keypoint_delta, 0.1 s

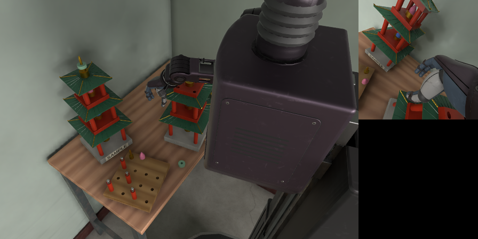R -81 663 699, -1 100 -1, -77 0 64, 44, tips 13 11 104, 20 68 105, 5 68 105, -8 34 55, -18 32 50. Base. Camera 1703, 0 74 68, 100 0 0

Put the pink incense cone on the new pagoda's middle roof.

R468544475503500497497500505t500500500i500500500m500500500r500500500l500500500 B500500500
